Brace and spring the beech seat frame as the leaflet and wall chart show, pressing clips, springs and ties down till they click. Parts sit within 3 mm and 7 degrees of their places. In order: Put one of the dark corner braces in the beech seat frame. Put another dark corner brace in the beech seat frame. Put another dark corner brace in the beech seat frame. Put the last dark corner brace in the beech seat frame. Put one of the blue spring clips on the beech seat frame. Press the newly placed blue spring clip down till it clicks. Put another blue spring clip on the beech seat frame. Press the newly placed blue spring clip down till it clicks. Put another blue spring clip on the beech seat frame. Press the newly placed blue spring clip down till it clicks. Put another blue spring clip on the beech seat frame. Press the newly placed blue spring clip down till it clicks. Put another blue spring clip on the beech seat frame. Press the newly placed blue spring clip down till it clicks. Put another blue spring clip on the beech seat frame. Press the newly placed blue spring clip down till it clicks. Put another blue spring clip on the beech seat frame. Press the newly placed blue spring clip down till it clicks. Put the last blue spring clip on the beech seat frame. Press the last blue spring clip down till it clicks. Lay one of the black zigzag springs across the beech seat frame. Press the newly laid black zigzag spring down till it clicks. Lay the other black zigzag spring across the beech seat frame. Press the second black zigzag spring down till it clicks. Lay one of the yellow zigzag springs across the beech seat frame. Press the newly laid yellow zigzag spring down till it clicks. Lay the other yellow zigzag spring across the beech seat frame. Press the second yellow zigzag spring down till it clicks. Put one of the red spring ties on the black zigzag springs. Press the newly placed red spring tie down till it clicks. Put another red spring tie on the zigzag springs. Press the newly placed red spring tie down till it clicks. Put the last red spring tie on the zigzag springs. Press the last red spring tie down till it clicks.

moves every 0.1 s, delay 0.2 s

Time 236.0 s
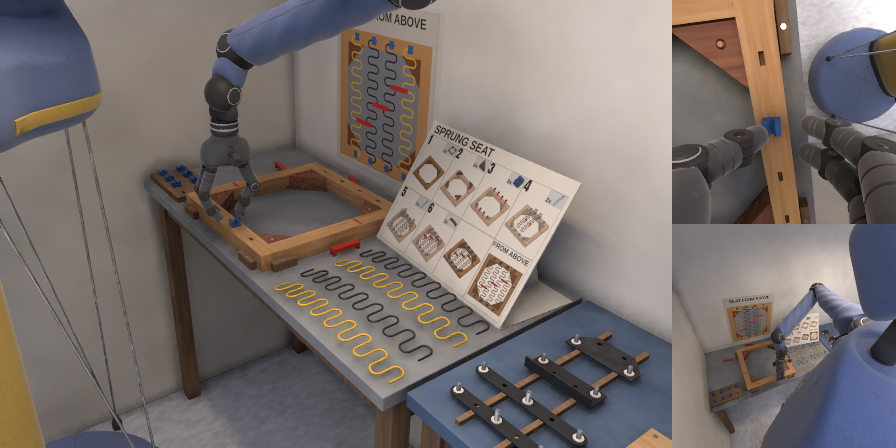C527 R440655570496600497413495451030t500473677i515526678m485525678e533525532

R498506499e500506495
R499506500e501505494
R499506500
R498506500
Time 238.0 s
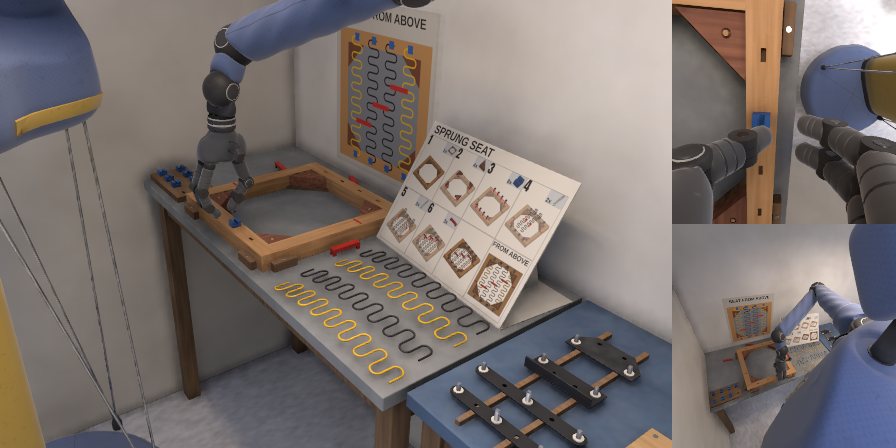C527 R437650572494600496418493443023t500477676i515523678m485523678e532522538

R470498549501494499500
R469498550501493499500
R468498550501493499500
R468499549501493499500e470500550
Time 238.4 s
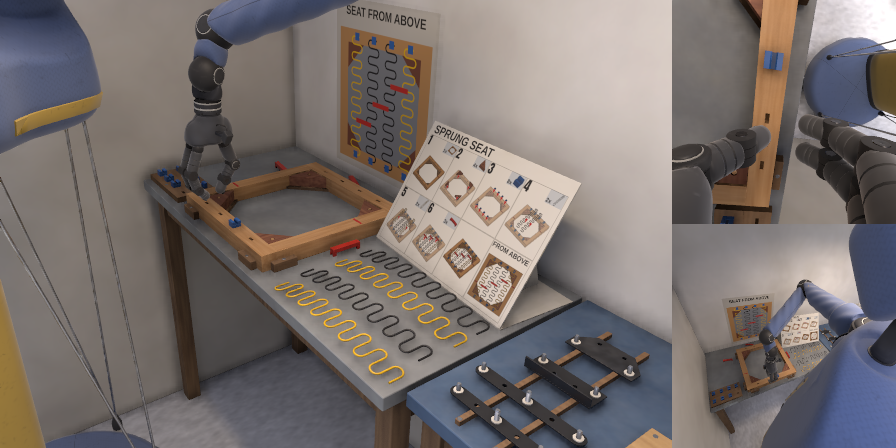C527 R427648591496600497424495436026t500475676i515523678m485523678e522522564

R468499551502493499500e468498548
R469498551502493499500
R469498551502493499500
R469499550501493499500
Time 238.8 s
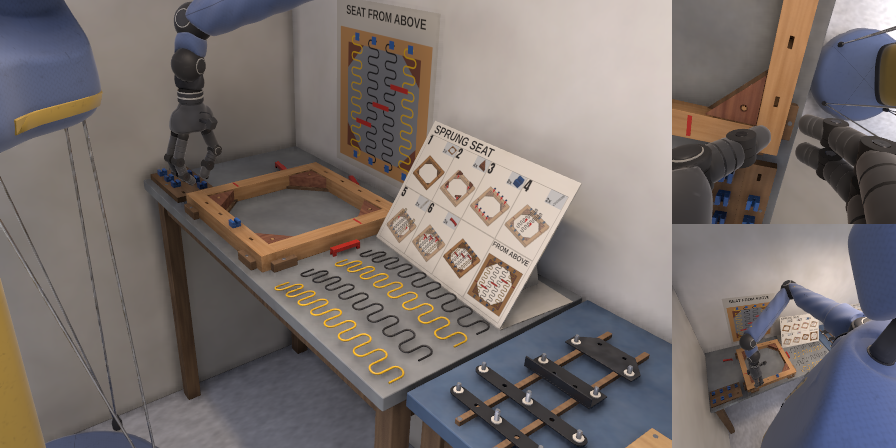C527 R414649614498600498431497428026t500475676i515523678m485523678e507521586

R470501548501494499500e465500536
R471503546502494499500
R476512537502495499500
R483523525502496499500
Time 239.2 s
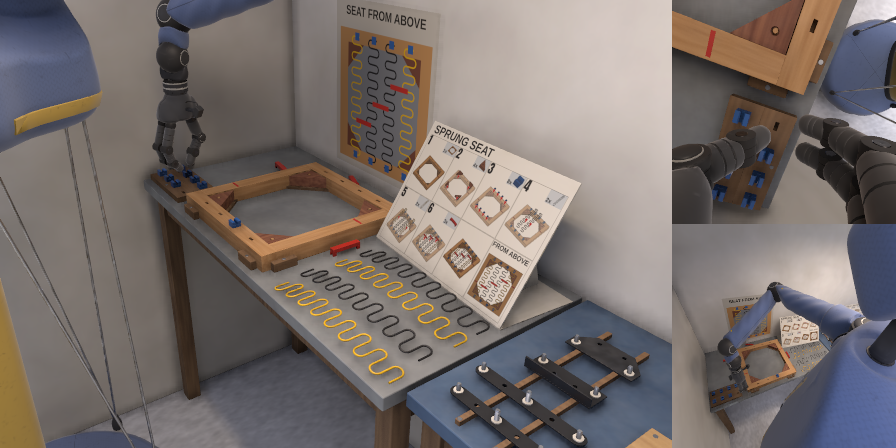C527 R401649635499600498439498421026t500475676i515523678m485523678e492521603

R492525513
R497521504
R499513500
hold
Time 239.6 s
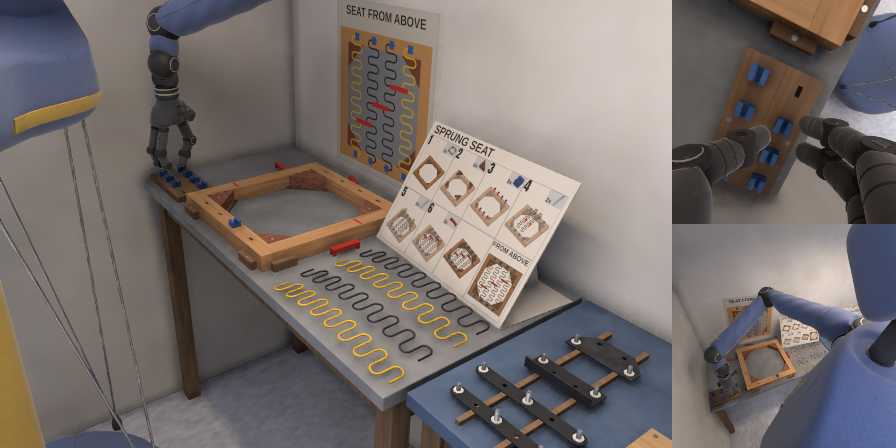C527 R395658646500600499442500418026t500475676i515523678m485523678e485528607

hold
R499499499500500500500
hold
R499504499
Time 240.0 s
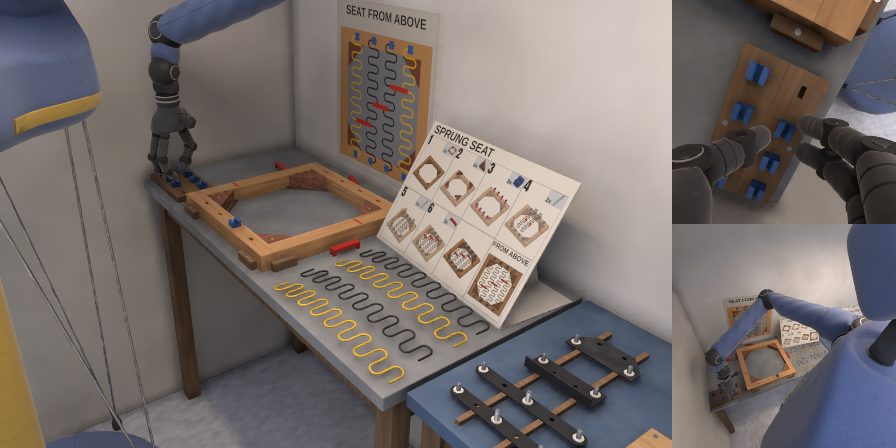C527 R395661645500600500442500418026t500475676i515523678m485523678e485529607

R499509499
R499512499500501500500
R499511500
R498511500
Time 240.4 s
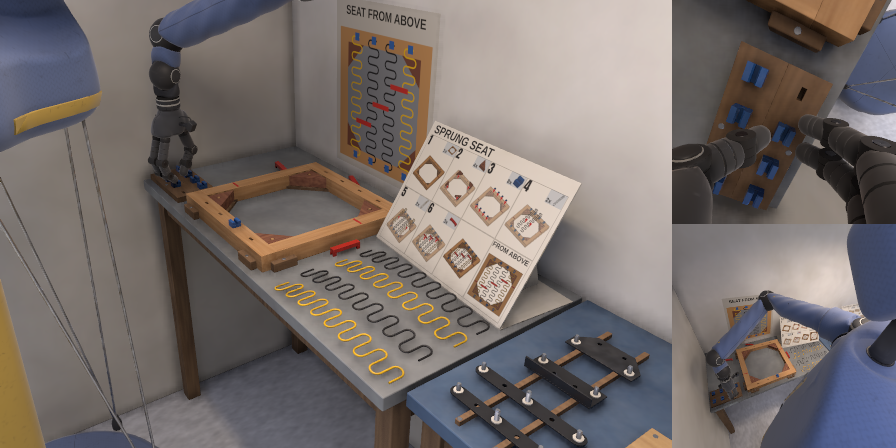C527 R396664645500600500442500419026t500475676i515523678m485523678e484532607

R498510499e499504500
R499506499e500501500
Re501501499
hold
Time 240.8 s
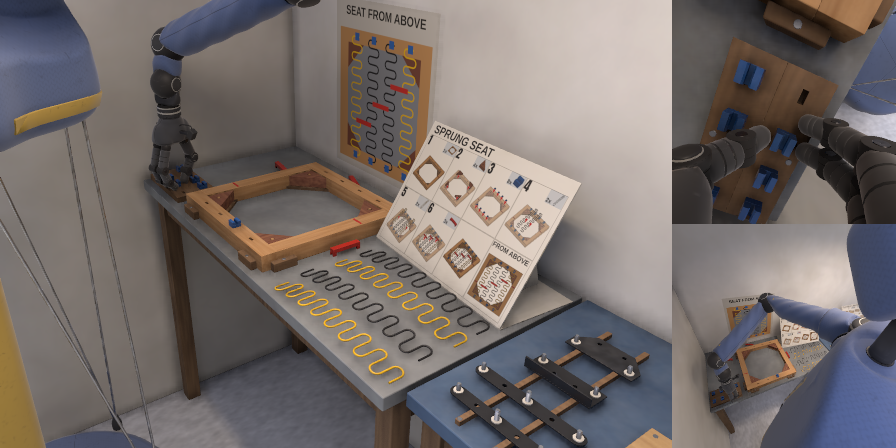C527 R395668645500600500442500419026t500475676i515523678m485523678e483534607

hold
R500500500t500505500i500495500m500496500
R500499501
Ri500495500m500496500
Rt500501500i500499500m500500501
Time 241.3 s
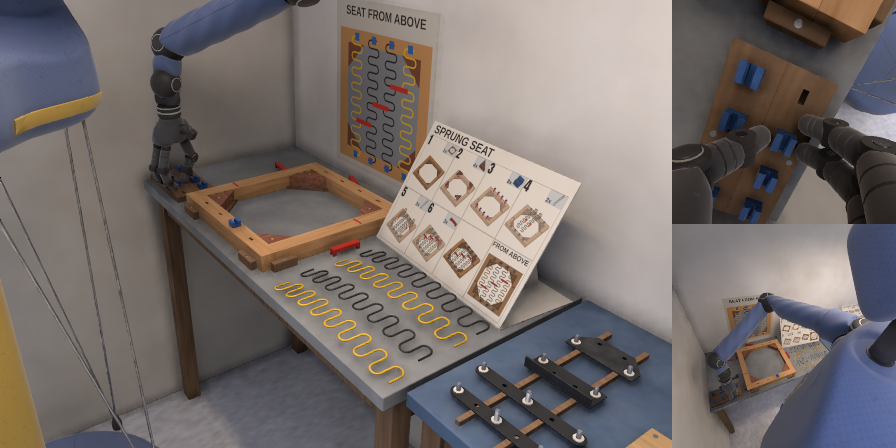C527 R395668645500600500442500419024t500476676i515523678m485522678e484534607

Rt500502499i500498499m500498499
Rt500505498i500496498m500496498
Rt500507497i500495498m500494498
Rt500506498
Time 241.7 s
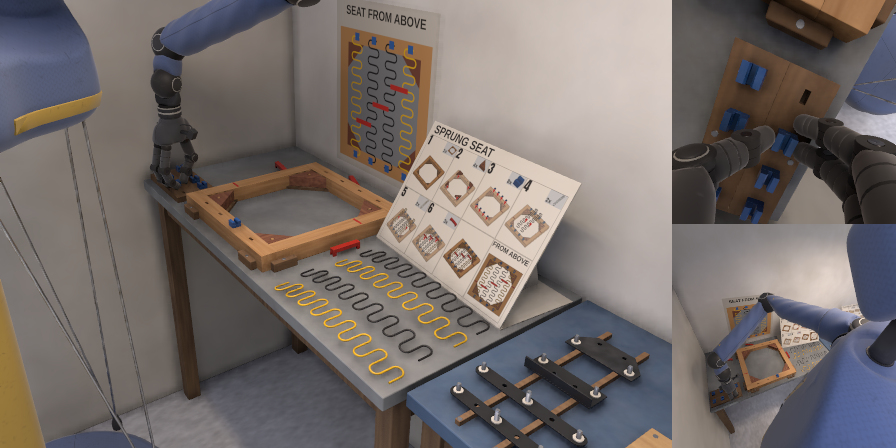C527 R396668645500600500442500419017t500480676i515518678m485520678e484534607

R499493499
R499484499m500493498
R501473497i500499500
R504462491
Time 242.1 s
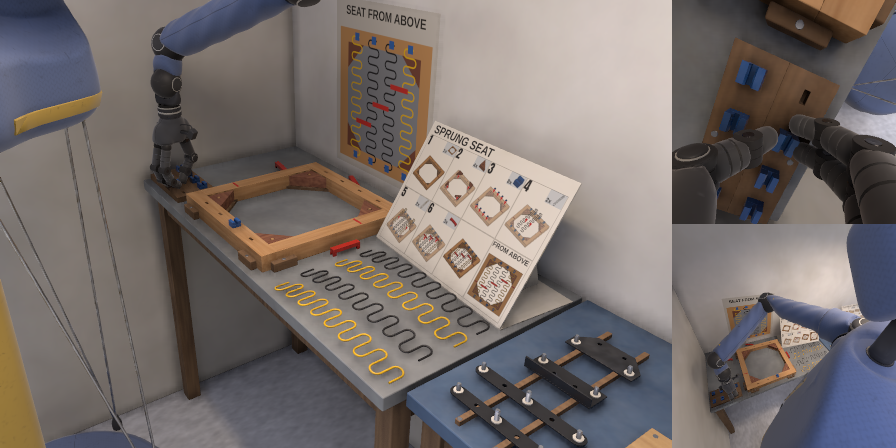C527 R396666645500600500442500419012t500483675i515514676m485520678e484532607

R512462480
R523475465e530481477
R531487454e537488467
R535495448499499500500e540494460
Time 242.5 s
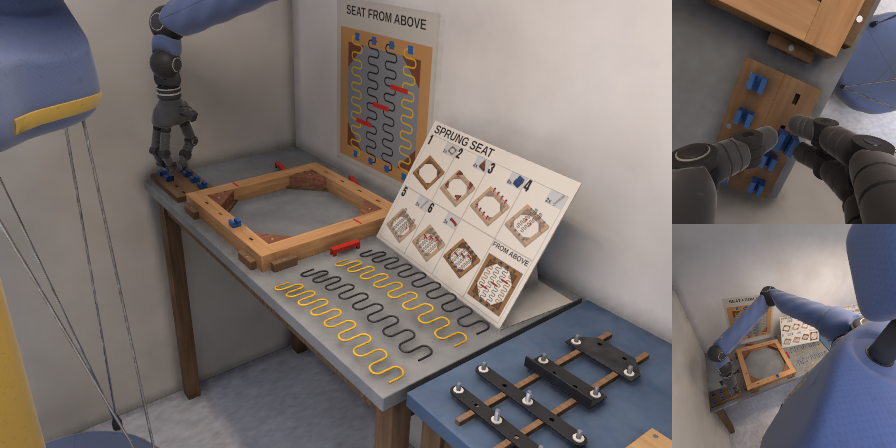C527 R400652639500600501442501419012t500482675i515513676m485520678e494523601

R537499446e540498455
R536500447e539498452
R536500446e538498448
R535499447e537498444
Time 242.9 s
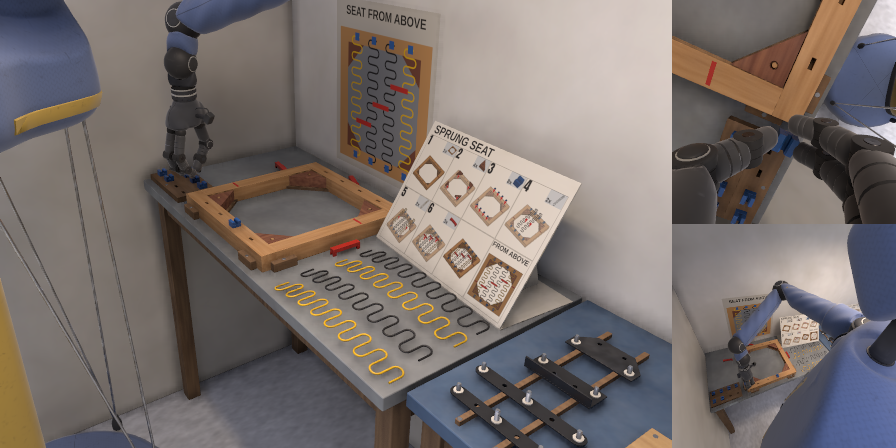C527 R413650619500600501442500418012t500482675i515513676m485520678e506521588

R533502450e533498445
R528505458
R519511470
R510517484499499499500
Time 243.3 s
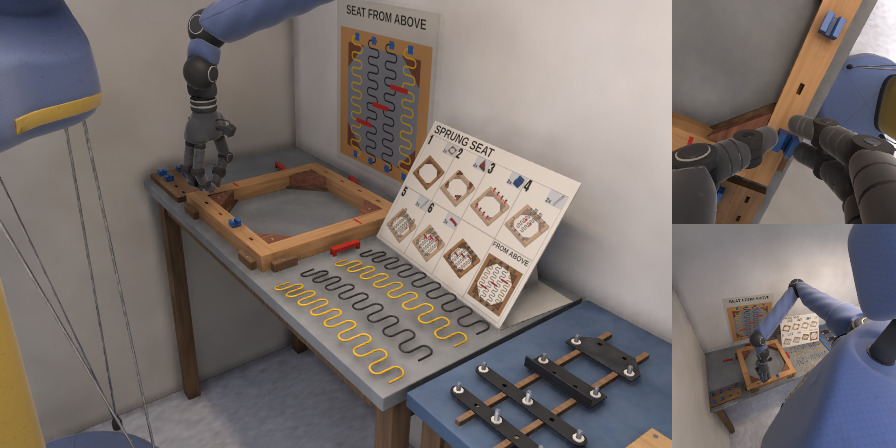C527 R431651594500600500442500418012t500482675i515513676m485520678e524520560

R503516495
hold
R498500500
hold
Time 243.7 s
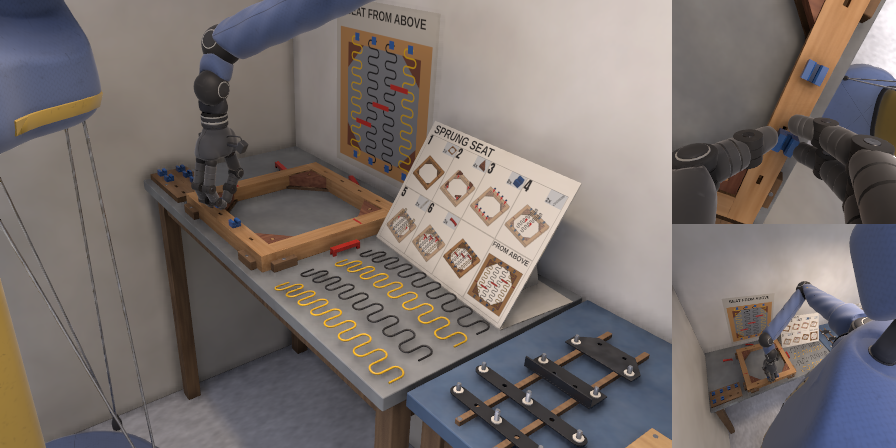C527 R435657588500600499443500418012t500482675i515513676m485520678e525524555

hold
R499500500
R499502501500498500500
R499504501500497500500
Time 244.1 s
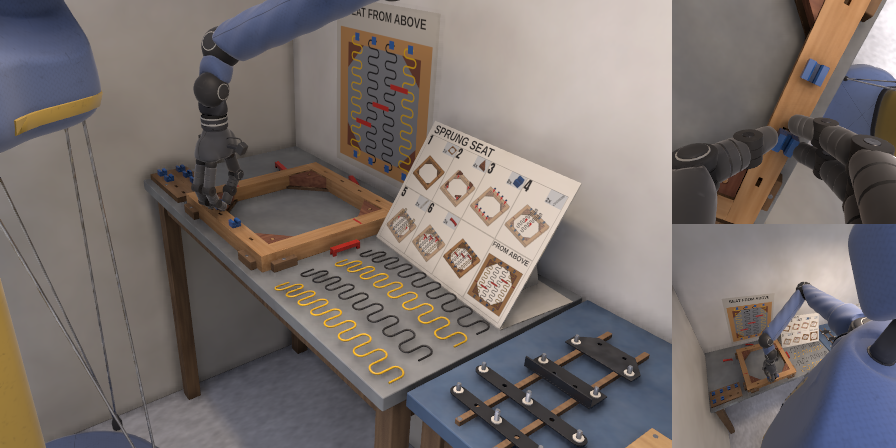C527 R435657588500600499443500418012t500482675i515513676m485520678e526525555

R499505501500498500500
R499505501
R499504500
R499504499
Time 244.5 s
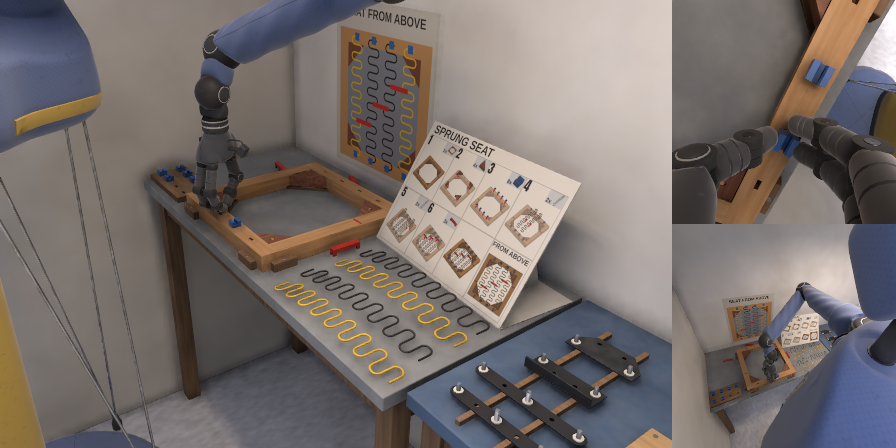C527 R435660589500600499446500416012t500482675i515513676m485520678e525526555

hold
R498500500
hold
hold
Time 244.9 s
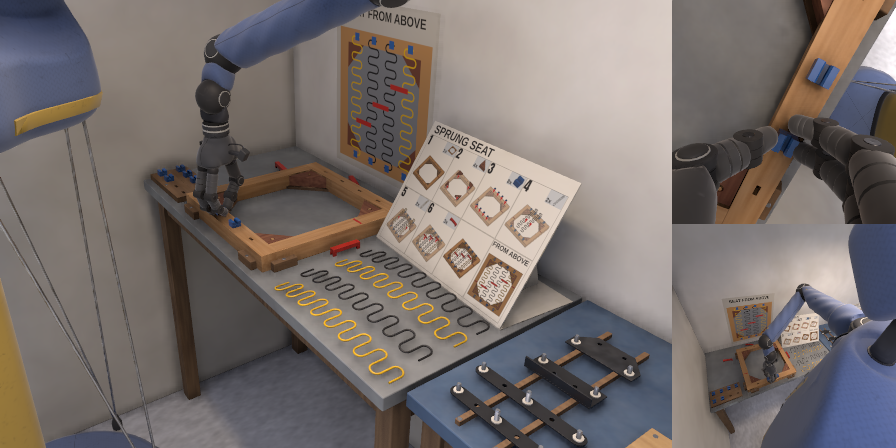C527 R435661588500600499445500416012t500482675i515513676m485520678e525527555

Rt500503499
Rt500501500m500498499
Rt500499500i500501500m500501500
Rt500498500i500502500m500502500
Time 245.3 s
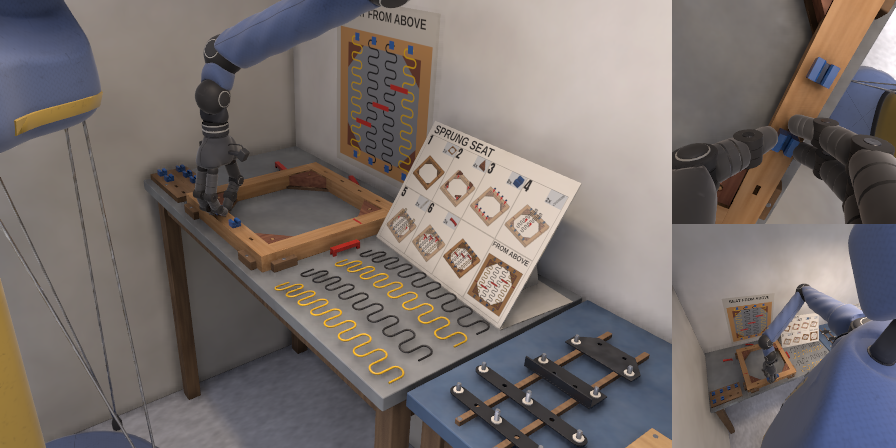C527 R435661589500600499446500416012t500482676i515513676m485520678e525527555

Rt500497500i500504500m500503500
Rt500496500i500505500m500504500
Rt500495500i500508501m500504500
Rt500495501i500508502m500502500
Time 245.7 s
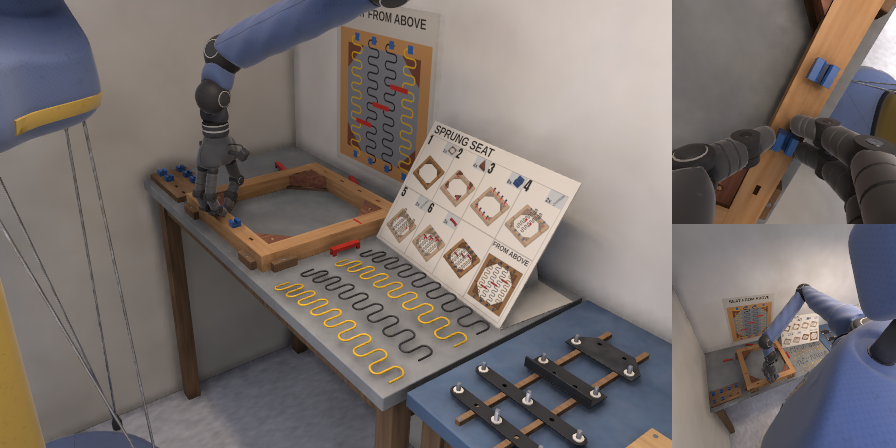C527 R435661589500600499445500416019t500479676i515517676m485523678e525527555

Rm500501500
Rt500498501i500504501
R499498499
R499492499t500499500
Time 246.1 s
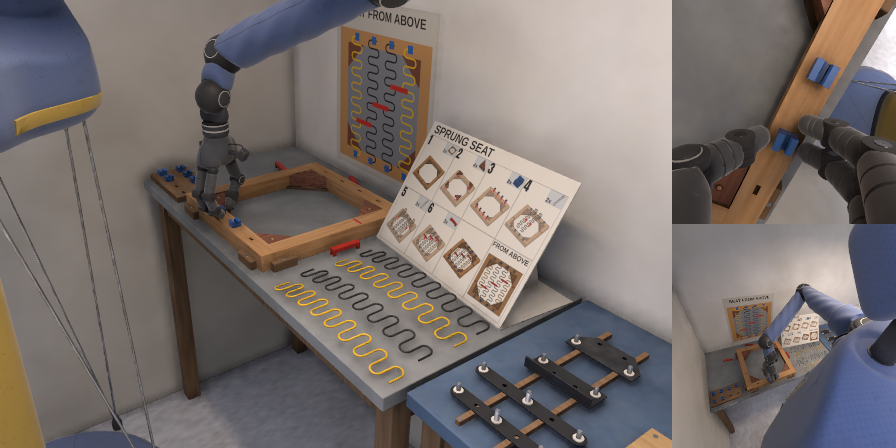C527 R435661589500600499446500416028t500474677i515524678m485525678e525527555

R498484500
R495484499500505500500
R491489497499512501500e503495498
R486494495497521503500e501499499
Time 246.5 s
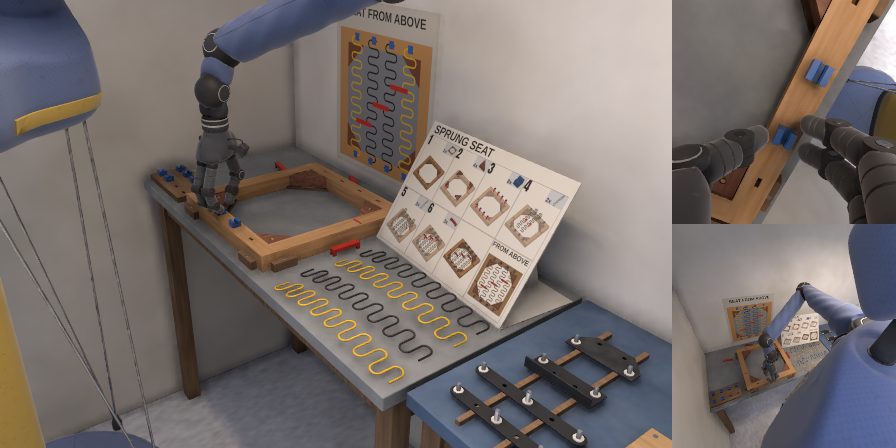C527 R434657588500600500443500418030t500473677i515525678m485525678e526525555

R484498494496526504500e500504497
R486501494497521503500
R491503496498512501500
R496505498499505500500
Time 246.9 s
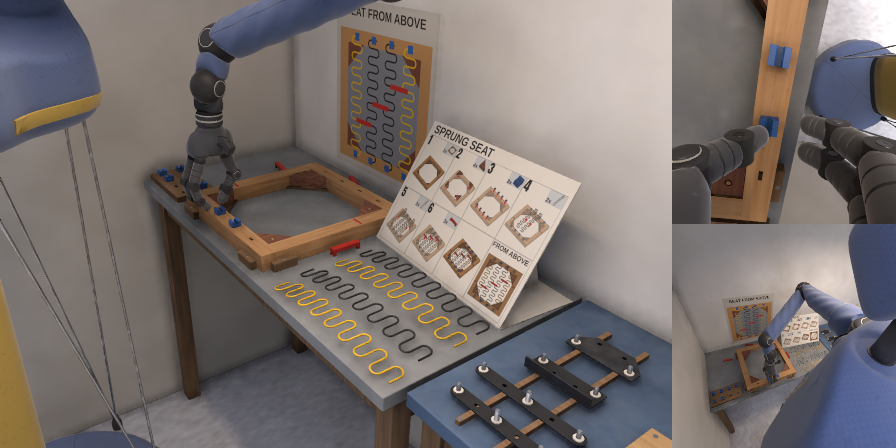C527 R429656586495600496420494440030t500473677i515525678m485525678e525526555

R498506500500502500500
R499506500
R499505500
R499506500t500498501
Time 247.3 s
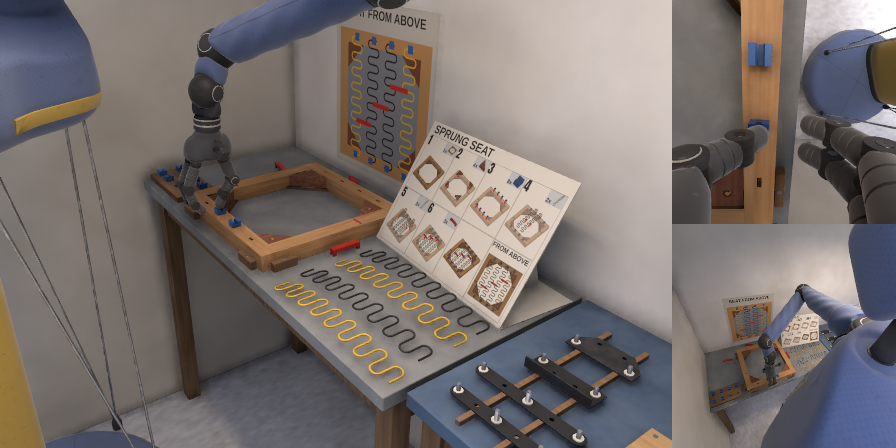C527 R428658586495600496417493444029t500474676i515525678m485525678e525528556

R498508499t500497501
R498508499t500495502
R498506499
R498499499t500493503
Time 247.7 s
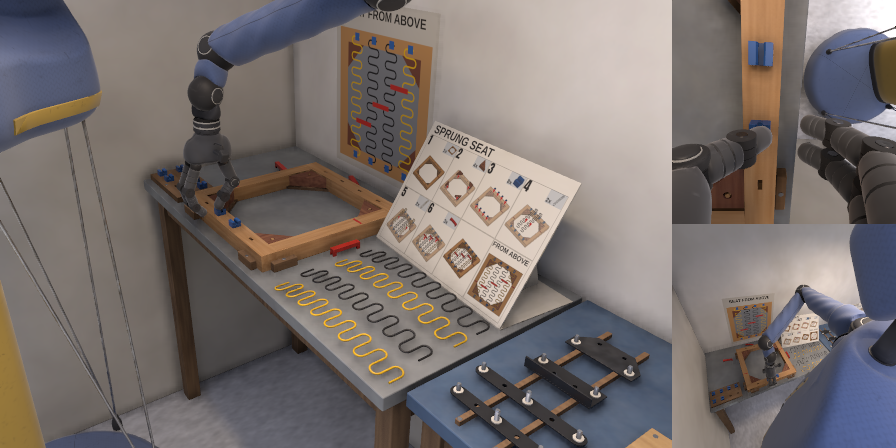C527 R428659586495600497417494444026t500477675i515525678m485525678e524529556

R498493499t500492503
R499492500t500493503
Rt500494502
hold
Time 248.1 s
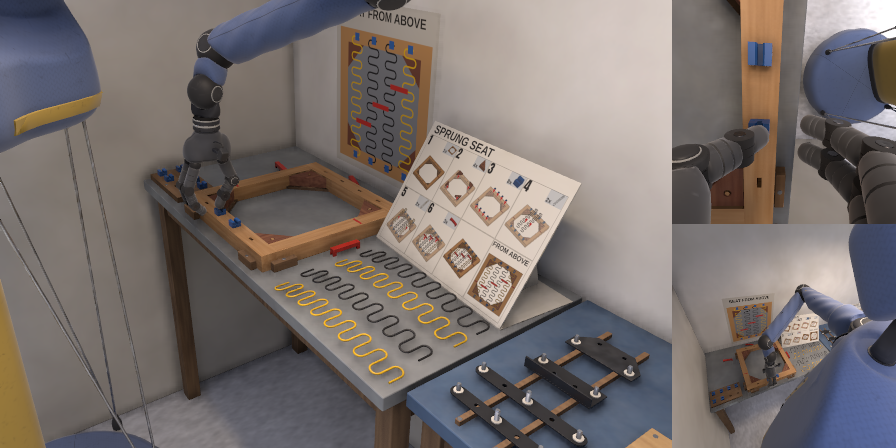C527 R428658586495600496417494444031t500472677i515525678m485525678e525528556

Rt500499500
R499498500t500504499i500498500m500498500
R498489500t500506498m500498499
R497479503500499500500t500509497i500496499m500496499
R495478515501497500500t500510497i500494498m500494498e497481511
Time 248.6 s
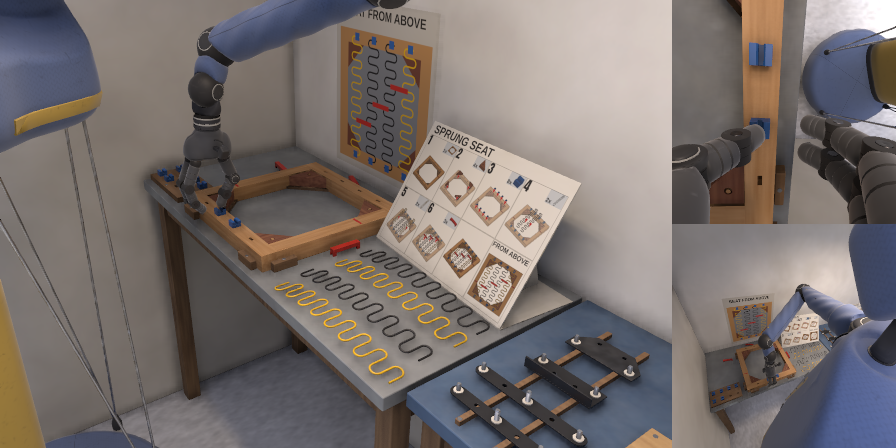C527 R428657586495600496417493444031t500471677i515525678m485525678e525527555

R491483528501494499500t500501500i500499500m500500501e492484523
R487490545501491499500t500497502i500502501m500502501e482491535
R483496557501490499500t500495502e477494542
R482498563501489498500
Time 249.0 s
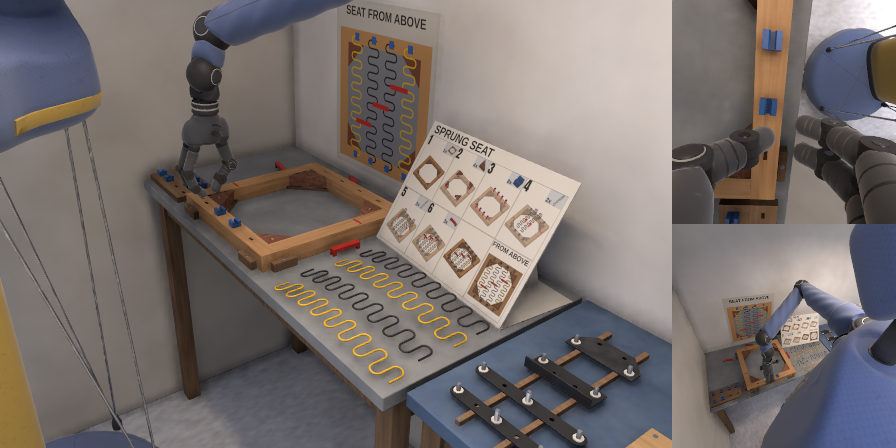C527 R426649592495600497420494440018t500480675i515520677m485521677e523521562

R482498563502488498500t500499500
R482498562502488498500
R483501559502489498500e471497537
R485510549503491499500e474504529
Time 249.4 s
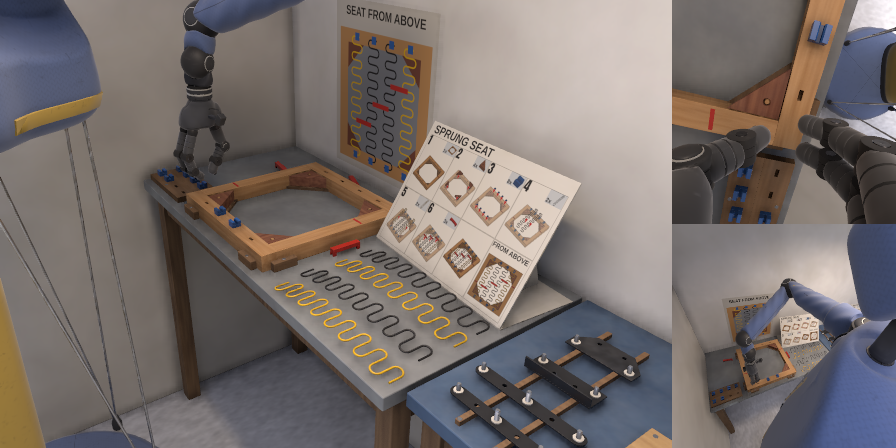C527 R420649619497600498431496428026t500475677i515523678m485523678e511519582

R489521536502493499500
R494526520502496499500
R497523507
R499514500
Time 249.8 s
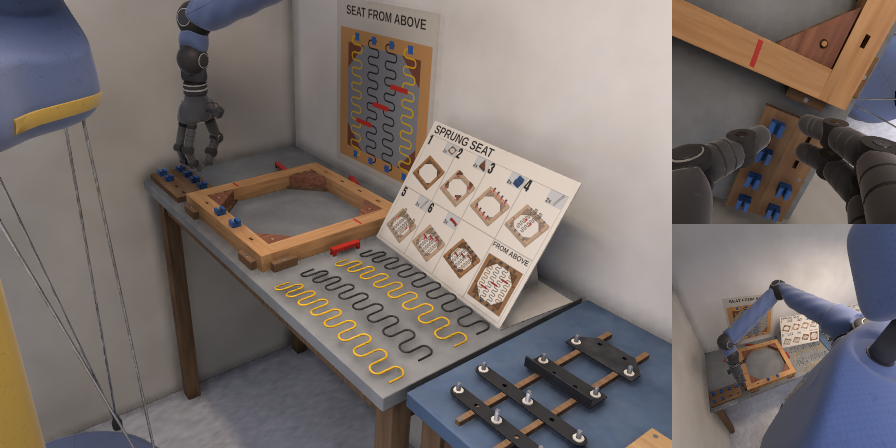C527 R414654640500600499442499418026t500475677i515523678m485523678e499520596

hold
R499500499
R499500499500500500500
hold
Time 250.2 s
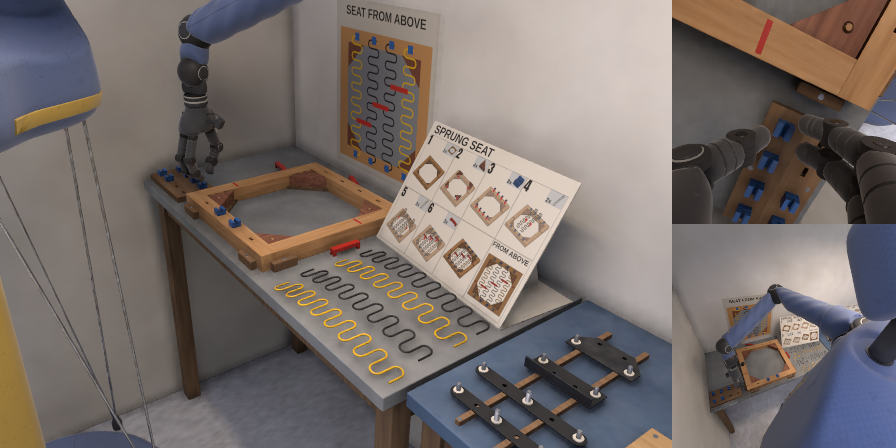C527 R414660642500600500443500418026t500475677i515523678m485523678e498525597

hold
R499504500
R499510500
R499513500
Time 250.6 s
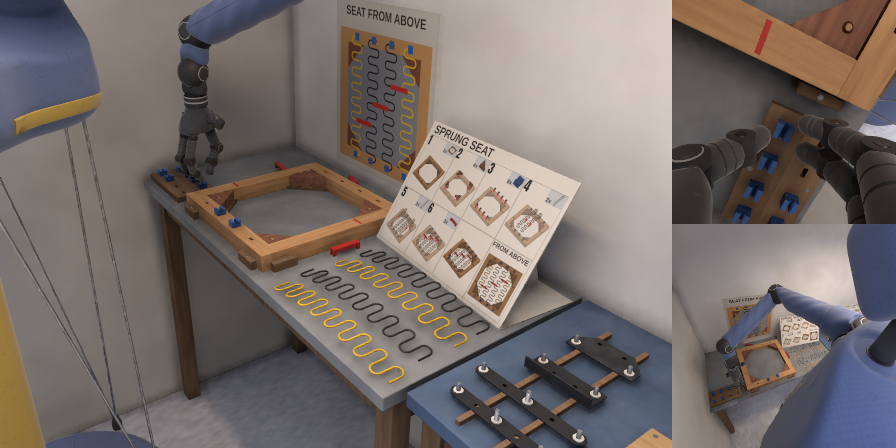C527 R414661642500600500443500418026t500475677i515523678m485523678e498526596

R499512500
R498511500500501500500
R498510500
R499506500
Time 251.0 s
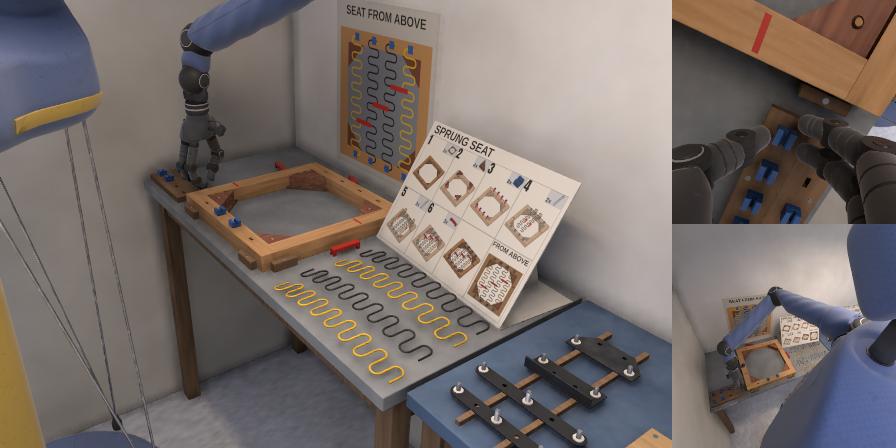C527 R414666642500600500443500418026t500475677i515523678m485523678e497530596

R499501499
hold
hold
R499499499t500504500i500496500m500496500
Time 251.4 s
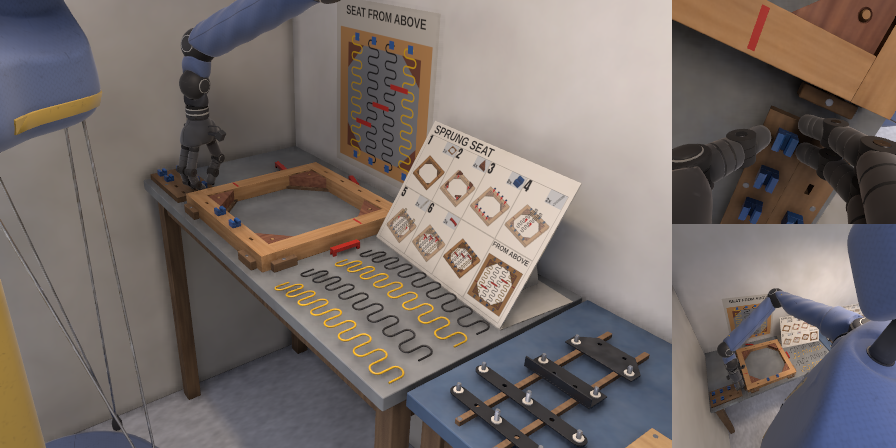C527 R414668643500600500442500418026t500475676i515523678m485523678e496531596

R499498498
R499497498t500505500i500495500m500495500
Rt500501500i500500501m500499500
R499498500t500503499i500498499m500498499
Rt500505498i500496498m500496498
